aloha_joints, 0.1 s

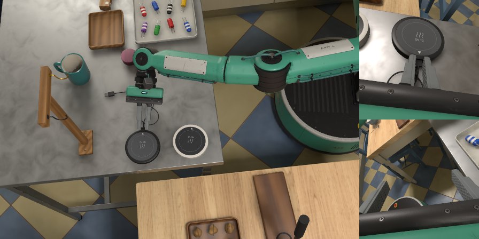R joints 62 24 -38 92 -74 85 -18, 596 -18 972, -19 85 -50, 93 0 -36, 110. L joints 94 20 -112 33 -128 93 107, 829 493 880, 4 84 -53, 100 1 9, 13. Torso joints 461. Camera 607 928 2011, 9 -38 -92, -99 -8 -6
[1.638, 0.349, -1.947, 0.580, -2.231, 1.618, 1.874, 0.12, 1.091, 0.412, -0.657, 1.603, -1.291, 1.488, -0.312, 1.00, 0.461]

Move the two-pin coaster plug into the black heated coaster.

[1.640, 0.355, -1.944, 0.588, -2.228, 1.617, 1.879, 0.25, 1.091, 0.412, -0.657, 1.602, -1.290, 1.489, -0.313, 1.00, 0.461]
